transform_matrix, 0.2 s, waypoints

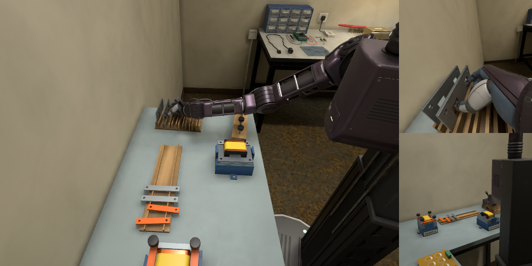R 713 -157 54, 80 19 -57, 24 -97 1, 23, tips 13 14 104, 13 63 105, 5 36 62, -8 34 55, -18 33 50. Base. Camera 291 587 662, 25 -71 -66, -94 -34 1
matrix: 0.554 0.240 0.797 0.713 0.142 -0.971 0.194 -0.157 0.821 0.006 -0.572 0.054; gripper: 0.023; thumb: 0.013 0.014 0.104; index: 0.013 0.063 0.105; middle: 0.005 0.036 0.062; ring: -0.008 0.034 0.055; little: -0.018 0.033 0.050
base: 0.000 0.000 0.000

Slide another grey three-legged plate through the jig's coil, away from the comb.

matrix: 0.554 0.240 0.797 0.713 0.142 -0.971 0.194 -0.157 0.821 0.006 -0.571 0.061; gripper: 0.007; thumb: 0.014 0.030 0.101; index: 0.014 0.048 0.103; middle: 0.005 0.036 0.059; ring: -0.008 0.034 0.053; little: -0.017 0.033 0.048
